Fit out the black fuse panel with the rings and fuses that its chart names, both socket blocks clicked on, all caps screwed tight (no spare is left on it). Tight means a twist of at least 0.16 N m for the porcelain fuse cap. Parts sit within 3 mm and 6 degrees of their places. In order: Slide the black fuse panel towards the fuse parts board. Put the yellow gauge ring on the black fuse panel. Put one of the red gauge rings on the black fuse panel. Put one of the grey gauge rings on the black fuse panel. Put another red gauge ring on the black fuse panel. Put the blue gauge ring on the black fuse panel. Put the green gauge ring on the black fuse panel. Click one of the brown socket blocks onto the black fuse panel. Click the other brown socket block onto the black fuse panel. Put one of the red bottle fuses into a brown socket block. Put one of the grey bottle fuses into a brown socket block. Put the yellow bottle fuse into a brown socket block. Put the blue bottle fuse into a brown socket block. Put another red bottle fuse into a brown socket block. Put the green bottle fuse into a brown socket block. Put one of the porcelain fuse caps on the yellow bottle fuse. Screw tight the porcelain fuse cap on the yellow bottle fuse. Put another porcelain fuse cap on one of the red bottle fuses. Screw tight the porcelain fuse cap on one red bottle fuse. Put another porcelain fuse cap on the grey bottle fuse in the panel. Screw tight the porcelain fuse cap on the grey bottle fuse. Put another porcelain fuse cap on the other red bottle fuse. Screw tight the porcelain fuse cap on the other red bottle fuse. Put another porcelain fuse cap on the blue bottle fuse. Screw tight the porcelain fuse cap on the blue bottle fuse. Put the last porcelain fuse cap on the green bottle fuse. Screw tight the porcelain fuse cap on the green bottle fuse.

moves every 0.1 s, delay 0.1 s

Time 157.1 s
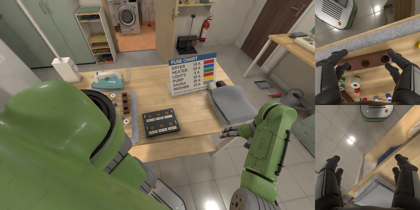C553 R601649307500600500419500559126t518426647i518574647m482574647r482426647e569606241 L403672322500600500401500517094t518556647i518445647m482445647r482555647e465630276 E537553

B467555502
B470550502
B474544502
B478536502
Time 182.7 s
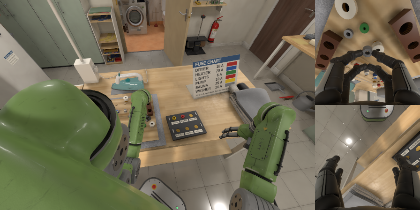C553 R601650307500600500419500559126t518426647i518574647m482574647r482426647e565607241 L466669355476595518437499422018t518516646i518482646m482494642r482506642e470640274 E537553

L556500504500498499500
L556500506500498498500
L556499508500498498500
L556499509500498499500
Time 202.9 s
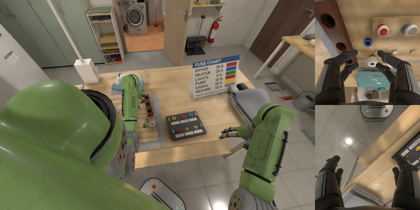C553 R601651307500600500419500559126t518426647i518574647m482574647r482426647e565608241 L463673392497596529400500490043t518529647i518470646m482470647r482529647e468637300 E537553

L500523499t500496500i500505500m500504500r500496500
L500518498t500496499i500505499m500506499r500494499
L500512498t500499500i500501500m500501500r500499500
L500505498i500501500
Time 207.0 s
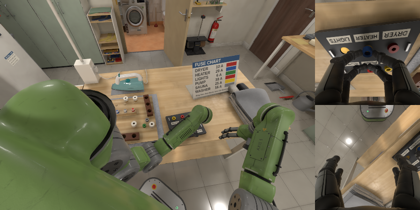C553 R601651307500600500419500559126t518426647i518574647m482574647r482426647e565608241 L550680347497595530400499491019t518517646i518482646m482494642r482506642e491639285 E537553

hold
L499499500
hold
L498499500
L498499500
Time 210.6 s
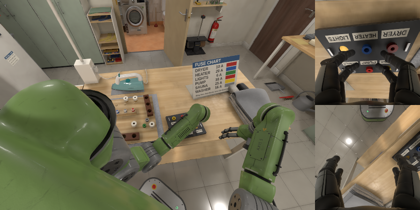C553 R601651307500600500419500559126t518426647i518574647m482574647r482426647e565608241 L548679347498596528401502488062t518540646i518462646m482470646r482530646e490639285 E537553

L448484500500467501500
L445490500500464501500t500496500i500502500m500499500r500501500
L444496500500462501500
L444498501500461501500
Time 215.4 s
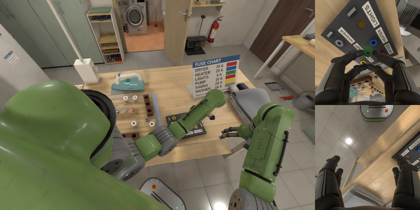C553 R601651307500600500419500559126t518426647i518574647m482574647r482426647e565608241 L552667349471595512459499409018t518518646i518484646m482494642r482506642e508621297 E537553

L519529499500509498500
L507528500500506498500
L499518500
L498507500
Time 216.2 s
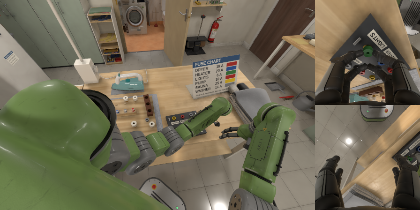C553 R601651307500600500419500559126t518426647i518574647m482574647r482426647e565608241 L562680349475596515447500415018t518518646i518484646m482494642r482506642e513625298 E537553

L498502500
L498502500
L499502500
L499501500
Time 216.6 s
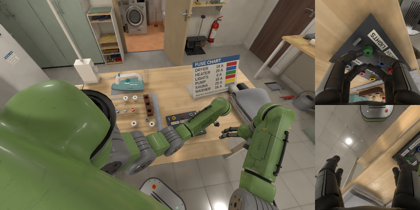C553 R601651307500600500419500559126t518426647i518574647m482574647r482426647e565608241 L562681349475596515447500415018t518518646i518484646m482494642r482506642e513625298 E537553

L499502499
L499502499
hold
hold
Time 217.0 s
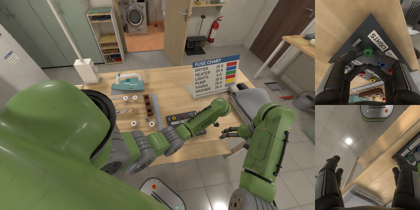C553 R601651307500600500419500559126t518426647i518574647m482574647r482426647e565608241 L562682350475596515447500415018t518518646i518484646m482494642r482506642e513626298 E537553

Lt500491497i500513496m500504499r500497499
L499501500t500497499i500504499m500501500r500499500
Lt500501500i500499500m500499500r500501500
Lt500501500r500501500
L499500499t500502500i500498500m500498500r500502500
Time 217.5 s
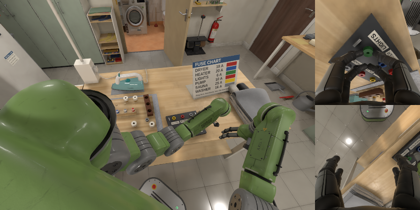C553 R601651307500600500419500559126t518426647i518574647m482574647r482426647e565608241 L562682350475596515447500415019t518518646i518483646m482493643r482507643e513625298 E537553

Lt500503500i500497500m500497500r500502500
Lt500506500i500493500m500491501r500508501
L498498500t500513500i500486500m500482502r500517502
L497489500500501500500t501520500i500478500m500477503r500523503
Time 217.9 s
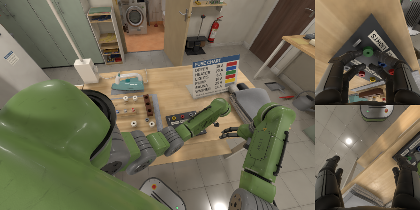C553 R601651307500600500419500559126t518426647i518574647m482574647r482426647e565608241 L562682350475596515447500415027t518523646i518479646m482487643r482513643e513626298 E537553

L492479503500502500500t501521500i500475500m500476503r500524503
L477475511499506498500t500511500i500486500m500482501r500518501
L460479519498510497500t500503500i500496500m500489500r500511500
L450486524497512496500m500495500r500505500
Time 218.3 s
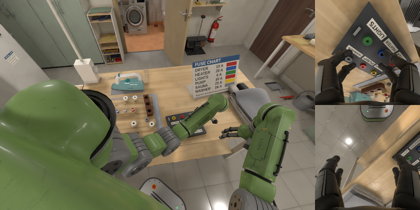C553 R600651307500600500419500559126t518426647i518574647m482574647r482426647e564608241 L556674353478596516442500418072t518544646i518456646m482461646r482539646e509626298 E537553

L447492527496513497500t500499500
L446497528496514497500
L446499528496514497500r500501500
L447500527496515497500
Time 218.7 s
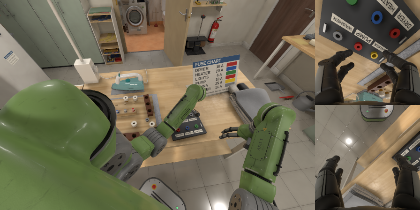C553 R601651307500600500419500559126t518426647i518574647m482574647r482426647e565608241 L536671363487598514428500431070t518543646i518457646m482458647r482542646e496630298 E537553

L448499527496515497500
L447499526495515497500
L447499527495514497500
L447500526495514498500
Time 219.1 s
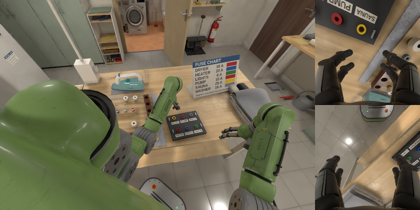C553 R601651307500600500419500559126t518426647i518574647m482574647r482426647e565608241 L514671374494599510415500448070t518543646i518457646m482458647r482542646e486631301 E537553

L447500527496514498500
L448500527496514498500
L450501526496513499500
L458503521497510499500
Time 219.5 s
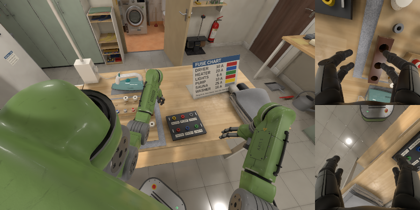C553 R601651307500600500419500559126t518426647i518574647m482574647r482426647e565608241 L493672385499600503406501466070t518543646i518457646m482458647r482542646e479628308 E537553

L468506515498507500500
L483505507499504500500
L494500502
hold
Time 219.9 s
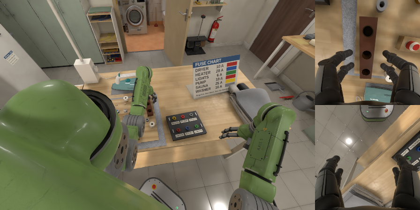C553 R601651307500600500419500559126t518426647i518574647m482574647r482426647e565608240 L482674391501600500403501475070t518543646i518457646m482458647r482542646e474625315 E537553

hold
hold
hold
L501499499
hold
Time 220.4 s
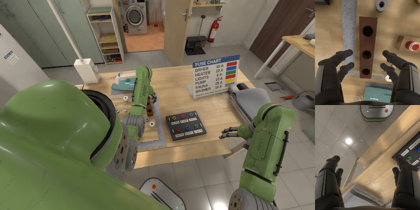C553 R601651307500600500419500559126t518426647i518574647m482574647r482426647e565608241 L481674391500600500403500475070t518543646i518457646m482458647r482542646e474625315 E537553

hold
hold
L501511498500501500500t500494500i500506500m500506500r500494500
L502523498500503501500t500489500i500512500m500511500r500489500
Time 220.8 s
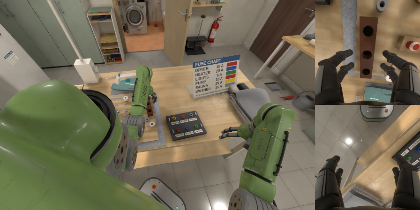C553 R601651307500600500419500559126t518426647i518574647m482574647r482426647e565608241 L482674391500600500403500475070t518543646i518457646m482458647r482542646e474625315 E537553

L502524498t500488500i500512500m500512500r500488500
L501515499t500488500i500512500m500512500r500488500
L500506499t500495500i500504500m500504500r500496500
Lt500492498i500512498m500513497r500488497
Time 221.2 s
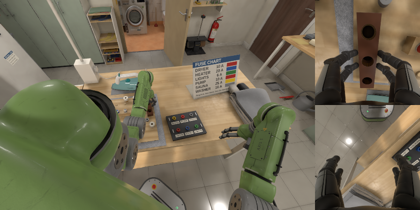C553 R601651307500600500419500559126t518426647i518574647m482574647r482426647e565608241 L482683391499600500403499477041t518528646i518471646m482472647r482529646e474627314 E537553

Lt500481494i500527491m500528490r500472490
L500499499t500471487i500541480m500541479r500459480
Lt500470487i500541479m500542478r500458479
Lt500471487m500541479
hold
L500497498r500460480
L503488497500503500500
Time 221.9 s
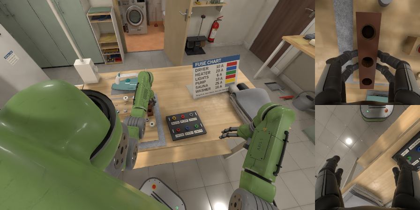C553 R601651307500600500419500559126t518426647i518574647m482574647r482426647e565608241 L482683391500600500403500477035t519525645i518474646m482474646r482526646e474628314 E537553

L510479495500509500500
L526478488500519500500
L542484481500529500500
L552491477500536500500
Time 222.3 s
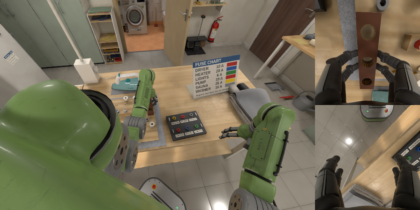C553 R601651306500600500419500559126t518426647i518574647m482574647r482426647e565608240 L487677389500600500400500490035t519525645i518474646m482474646r482526646e476626313 E537553

L554495477500538500500
L554498476499540500500
L554499476499541499500
L554499477500541499500
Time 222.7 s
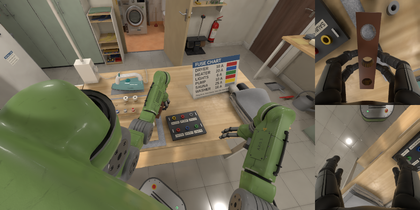C553 R601651307500600500419500559126t518426647i518574647m482574647r482426647e565608241 L508675380499600500409499542035t519525645i518474646m482474646r482526646e483626308 E537553

Re501501501 L554499477500540499500e520492495
L553499477500539500500
L552499477500537499500
L543504480500530499500
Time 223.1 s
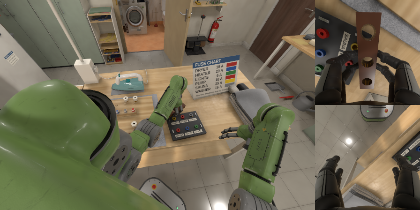C553 R601651307500600500419500559126t518426647i518574647m482574647r482426647e565609241 L531676372499600500447500585035t519525645i518474646m482474646r482526646e492624306 E537553

L532506486500521499500
L517505492500511499500
hold
hold
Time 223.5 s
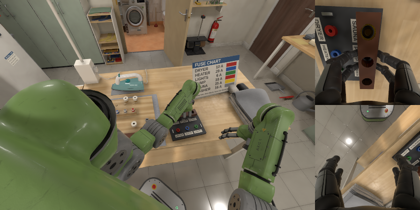C553 R601652307500600500419500559126t518426647i518574647m482574647r482426647e565609241 L545679366499600500477500597035t519525645i518474646m482474646r482526646e497623305 E537553

hold
hold
hold
L499498500
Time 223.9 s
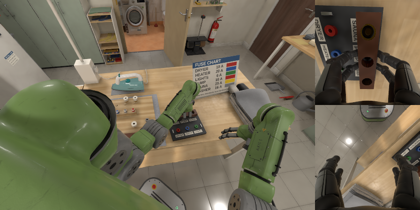C553 R601651307500600500419500559126t518426647i518574647m482574647r482426647e565609241 L545679366500600500478500597035t519525645i518474646m482474646r482526646e497624305 E537553

hold
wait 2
L499500499
L499501499
L499501499
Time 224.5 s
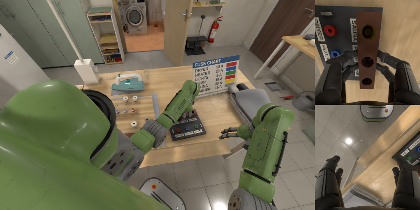C553 R601652307500600500419500559126t518426647i518574647m482574647r482426647e565609241 L545679366500600500477500597035t519525645i518474646m482474646r482526646e497624305 E537553

L499502499
L499502498
L499502498
L500502499
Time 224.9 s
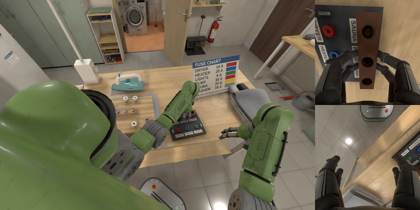C553 R601652307500600500419500559126t518426647i518574647m482574647r482426647e565609241 L544680366500600500477500597035t519525645i518474646m482474646r482526646e497624305 E537553

L500502499
hold
hold
L500497499
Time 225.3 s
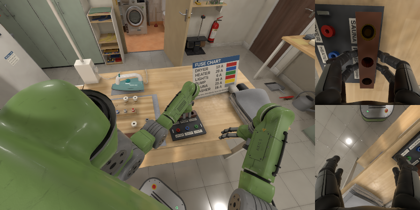C553 R601652307500600500419500559126t518426647i518574647m482574647r482426647e565609241 L545681366500600500477500597035t519525645i518474645m482474646r482526646e497624305 E537553

L500496499
hold
hold
L499500499
L499501499
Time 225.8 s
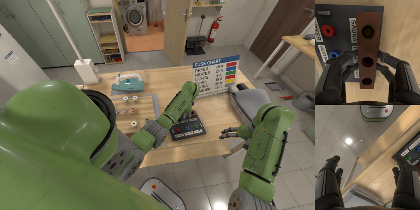C553 R601652307500600500419500559126t518426647i518574647m482574647r482426647e565609241 L545680366500600500477500597035t519525645i518474646m482474646r482526646e497624305 E537553

L499501499
hold
hold
hold
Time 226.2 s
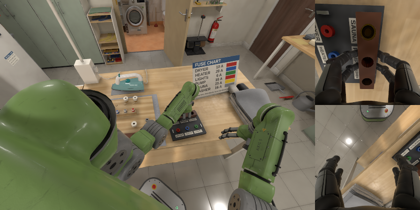C553 R601652307500600500419500559126t518426647i518574647m482574647r482426647e565609241 L545681366500600500477500597035t519525645i518474646m482474646r482526646e497624305 E537553

L500501499
L500503499
L500505499
L499506499
L499509499
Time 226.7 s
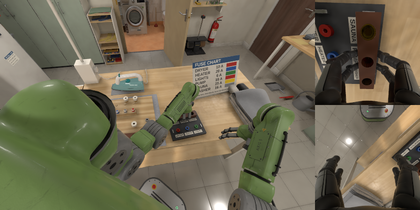C553 R601652307500600500419500559126t518426647i518574647m482574647r482426647e565609241 L545682366500600500477500597035t519525645i518474645m482474646r482525645e497625305 E537553

L499511499
L499513499t500473489i500541479
L499514499t500472488i500541480r500460480
L499514499
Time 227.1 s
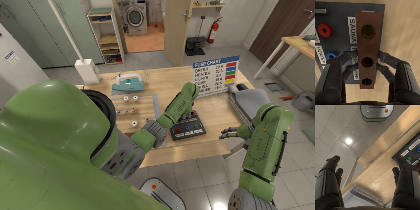C553 R601651307500600500419500559126t518426647i518574647m482574647r482426647e566609243 L546683368501600501477499597035t519525645i518474645m482474646r482525645e498625307 E537553

hold
L499509499
L499505499
L499501499
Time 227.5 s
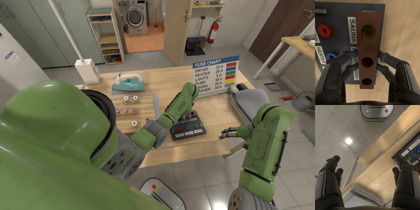C553 R601651307500600500419500559126t518426647i518574647m482574647r482426647e566609243 L546683367501600501477500597035t519525645i518474645m482474646r482525645e498625307 E537553

L499498499
L499496499
L499495499
hold
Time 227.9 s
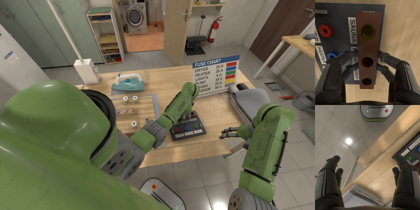C553 R601652307500600500419500559126t518426647i518574647m482574647r482426647e565609241 L545682366500600500477500597035t519525645i518474646m482474646r482525645e497625305 E537553

L500495499
hold
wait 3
Le502504503
L500496499t500483494i500527490m500527490r500474490
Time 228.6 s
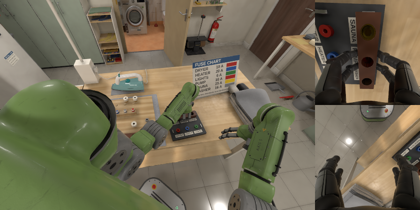C553 R601651306500600500419500559126t518426647i518574647m482574647r482426647e565609240 L545682366500600500477500597035t519525645i518474646m482474646r482525645e497625304 E537553

L499497499t500497499i500505499m500505499r500495499
L499498499t500501500i500499500m500499500r500501500
Lt500501500i500499500m500499500r500501500
Lt500501500i500499500m500499500r500501500
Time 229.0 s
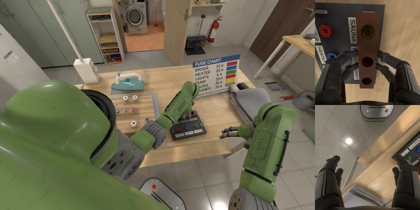C553 R601650306500600500419500559126t518426647i518574647m482574647r482426647e565608241 L545681366500600500477500597039t519527646i518472646m482472646r482527646e497625305 E537553

Lt500502500i500499500m500499500r500502500
Lt500508500i500494500m500493500r500507500
Lt500507501i500493500m500493500r500507500
L499496499
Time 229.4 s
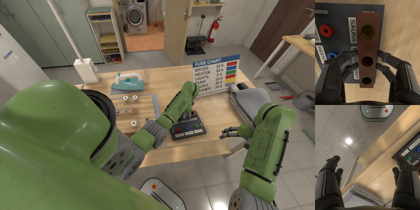C553 R601650307500600500419500559126t518426647i518574647m482574647r482426647e565608241 L545680366500600500477500597045t519530646i518469646m482469647r482530646e497625305 E537553

L499484498
L491474496500501500500t500501500i500499500
L474474489r500501501
L457482483500502500500
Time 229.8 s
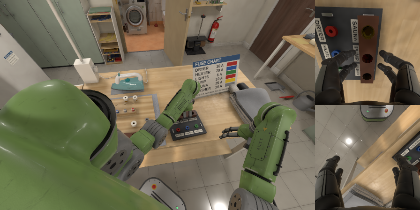C553 R601650307500600500419500559126t518426647i518574647m482574647r482426647e565608241 L544675366501600500478500598055t519535646i518464646m482464646r482535646e496623305 E537553

L447491480
L444497479499502501500
L444500479
L445501480499502501500
